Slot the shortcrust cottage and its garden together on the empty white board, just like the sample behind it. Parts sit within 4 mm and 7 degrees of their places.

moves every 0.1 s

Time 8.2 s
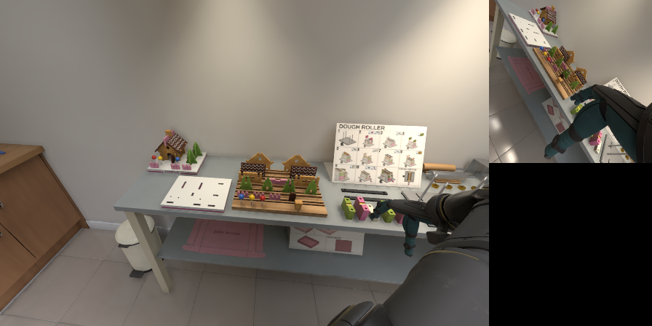C533 R585595323500600500480500598081t513490603i518589604m503590605e526553257 E489533

R500500501
R500499501t500506501i500494501m500494500
R500497501t500511501i500489501m500488500
R500496501t500511501i500488501m500488500
Rt500512500i500489500m500488500
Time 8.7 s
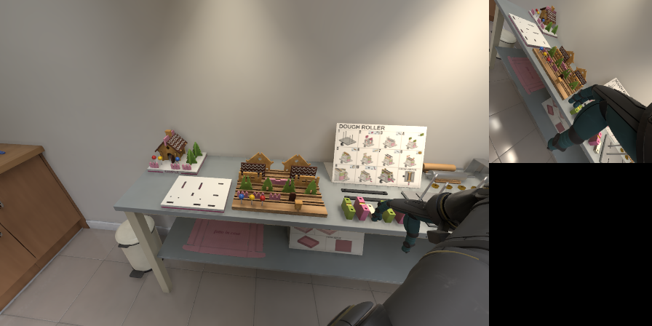C533 R585594323500600500481500598067t513499605i518578606m503579605e526553257 E489533

Rt500511500i500489500m500488500
Rt500512500i500490500m500488500
Rt500512500i500489500m500488500
Rt500511500i500488500m500488500
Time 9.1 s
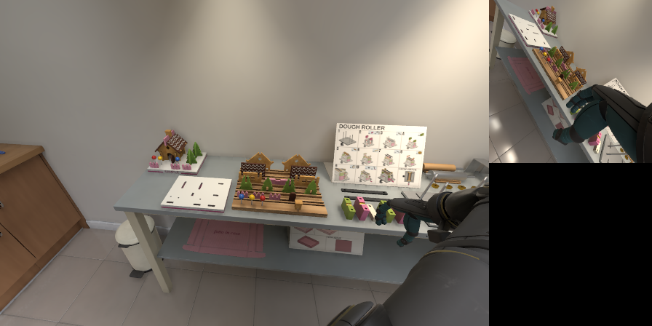C533 R585594323500600500480500598040t513513605i518566606m503565605e526553257 E489533

Rt500510500i500488500m500489500
Rt500509500i500493500m500495500
R501500502t500504500i500496500m500496500
Rt500500499i500498500m500499500
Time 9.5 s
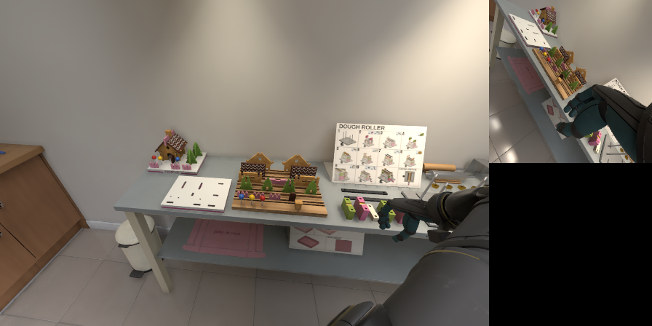C533 R585594323500600500481500598020t513523605i518555606m503556605e526553257 E489533

Rt501508498i500493498m500495499
Rt500502500i500499500m500499500
Rt500506499i500496499m500498499
Rt500498500i500503500m500501500
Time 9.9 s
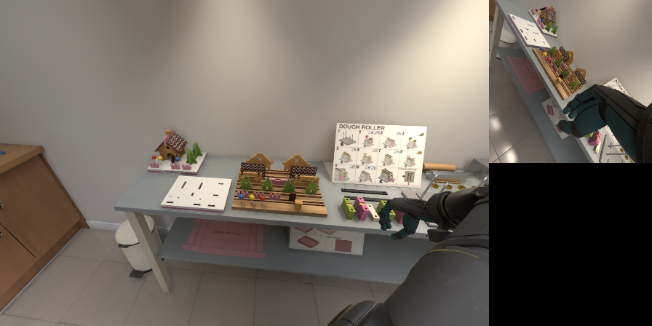C533 R585594323500600500480500598013t513527604i518551605m503553605e526553257 E489533

Rt500498500 B501501499
B505506496
Rt500499501 B512514489
B520524481
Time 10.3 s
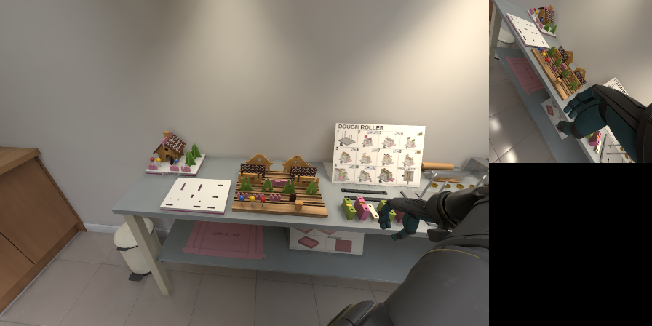C534 R578597325500600500482500598016t513525604i518553605m503553605e519556260 E489533

B528532474
B534539469
B539545465
B542548462
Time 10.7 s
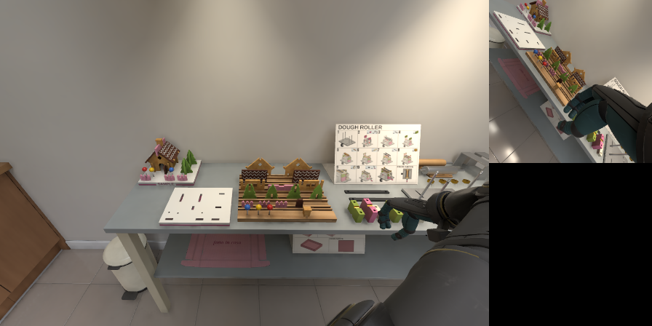C533 R580589323500600500482500598016t513525605i518554605m503553605e523549256 E489533

B544549460
R500500501 B544549460
B542547462
B537542466
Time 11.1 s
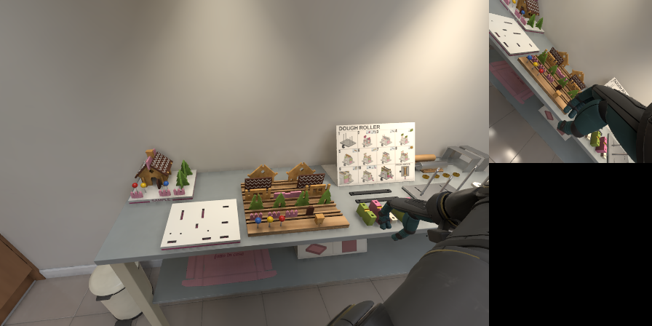C533 R582594322500600500483500598016t513525605i518554605m503553605e525554256 E489533

B531536471
B525529477
B517520484
B509510491
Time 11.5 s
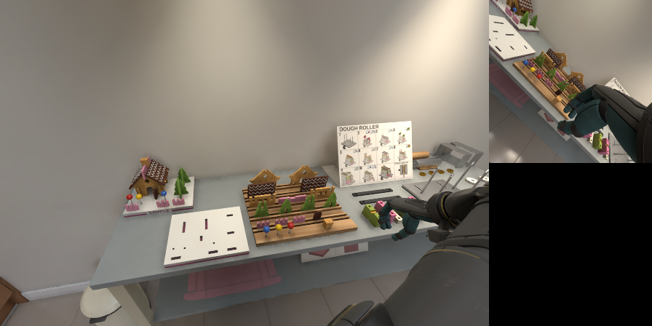C533 R581594322500600500482500598016t513525605i518554605m503553605e524554256 E489533

hold
hold
hold
hold
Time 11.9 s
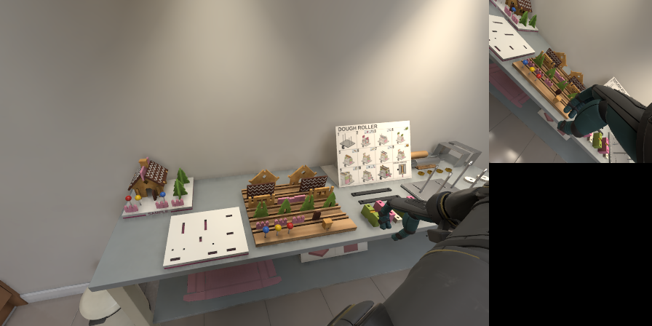C533 R581594322500600500481500598016t513525605i518554605m503553605e522554257 E489533

hold
hold
E499503
E492520
E482546
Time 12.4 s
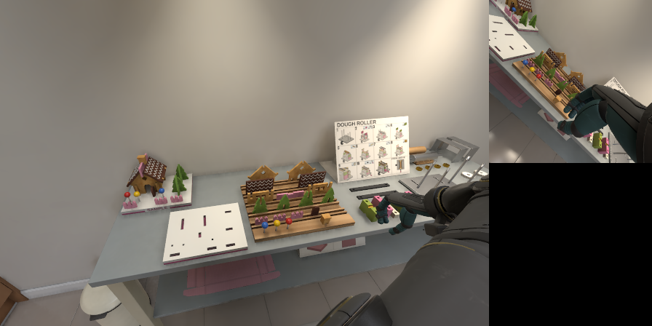C534 R581594323500600500480500598016t513525605i518554605m503553605e522553257 E488536

E474567
E473570
E480551
hold
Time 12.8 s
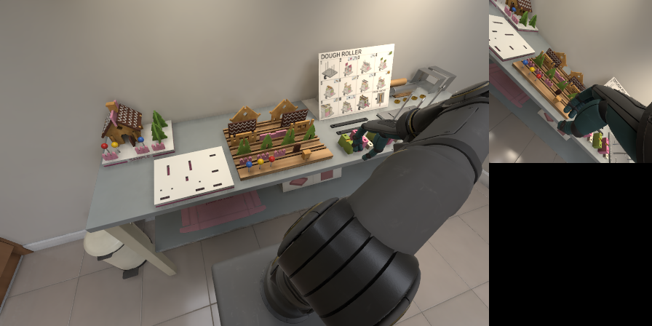C550 R571588332500600500471500596016t513525605i518554605m503553605e519547261 E483550

hold
hold
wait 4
R500500502
R499500504499500499500
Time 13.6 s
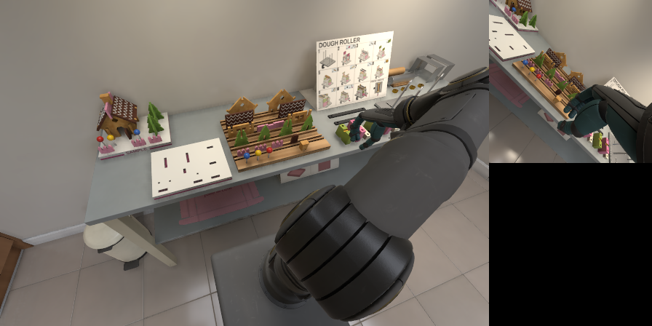C552 R569591334500600500469500595016t513525605i518554605m503553605e519550262 E482552

R498501507498501499500
R497502510496501498500e497499508
R495503514495501497500e496499512
R494504517494502497500e496499515
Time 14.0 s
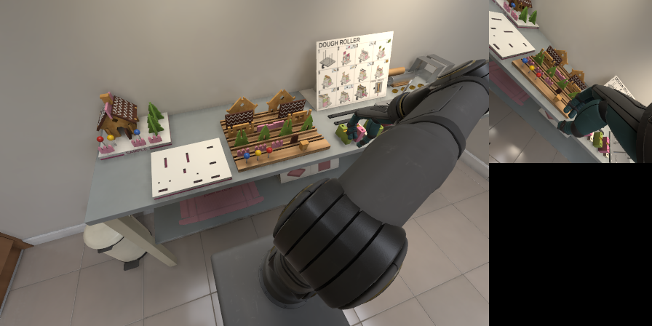C552 R569591336502600496470504595016t513525605i518554605m503553605e519550264 E482552

R493506521494502496500e497499515
R492508523494502496500e498499517
R490510525493502497500e500500518
R489511527493502498500e502500518
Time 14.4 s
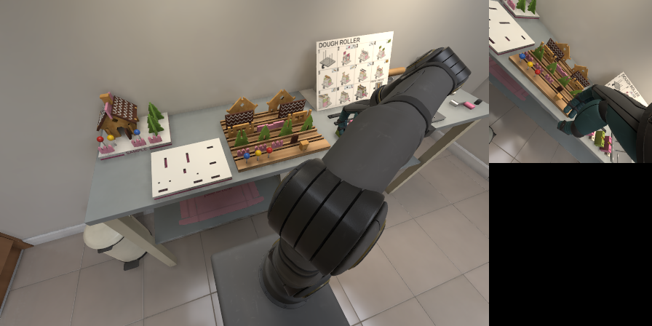C552 R566593343506599489473512595016t513525605i518554605m503553605e518550270 E482552

R488511528494502498500e503500518
R487511528495502499500e504500517
R486511528e505501515
R485510528498501501500e507501514
